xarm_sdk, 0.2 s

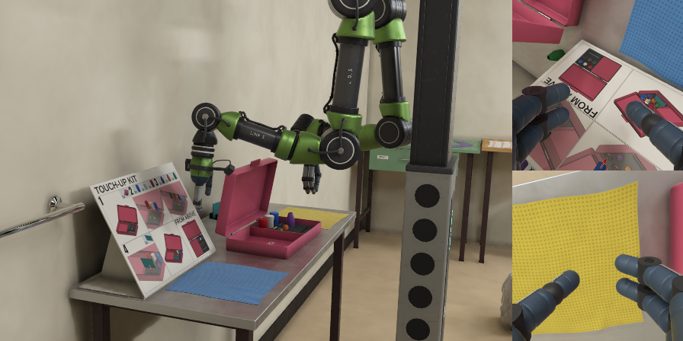R 318 -368 976, -7 3 -100, 11 99 2, 31, tips 0 -25 146, 12 23 147, -12 23 147. L 458 274 1052, 23 -49 -84, -18 83 -53, 48, tips 0 33 145, 12 -32 147, -12 -32 147. Base. Camera -248 1765 1418, 34 -92 -17, -94 -35 2
right.set_servo_cartesian([317.7, -367.9, 975.8, 178.9, -4.3, 173.5])
right.set_gripper_position(207)
right.move_thumb(0.0, -24.5, 145.9)
right.move_index(11.5, 23.3, 146.9)
right.move_middle(-11.5, 23.2, 146.8)
left.set_servo_cartesian([457.6, 273.6, 1052.0, -147.8, 5.6, -163.9])
left.set_gripper_position(324)
left.move_thumb(0.0, 33.2, 145.3)
left.move_index(11.5, -32.0, 146.7)
left.move_middle(-11.5, -31.9, 146.7)
base.move(0.0, 0.0, 0.0)

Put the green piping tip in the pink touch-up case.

right.set_servo_cartesian([304.6, -440.4, 995.3, 179.9, -1.2, 147.5])
right.move_thumb(0.0, -24.5, 146.0)
right.move_index(11.5, 23.5, 146.8)
right.move_middle(-11.5, 23.3, 146.7)
left.set_servo_cartesian([500.0, 202.0, 1066.6, -143.8, 6.2, -175.0])
left.set_gripper_position(321)
left.move_thumb(0.0, 33.0, 145.3)
left.move_index(11.5, -32.6, 146.6)
left.move_middle(-11.5, -31.7, 146.7)
base.move(0.0, -0.1, 0.0)
